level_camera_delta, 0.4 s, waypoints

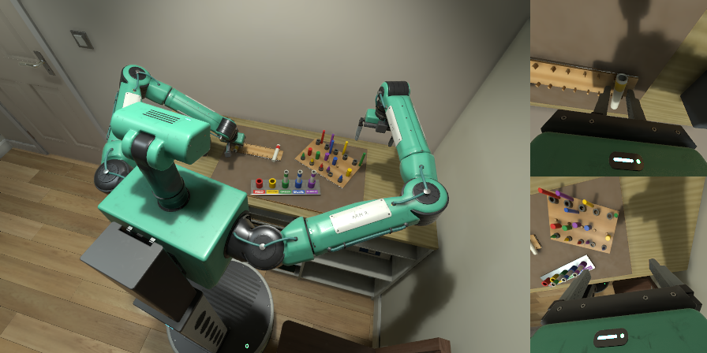R 393 763 734, -1 100 0, 96 1 -27, 110. L -149 1001 941, 11 90 42, -96 -1 27, 30. Base. Camera 1044, -1 80 60, 100 1 0

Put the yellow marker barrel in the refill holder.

R500500500 L500505500500500500500 B500500500
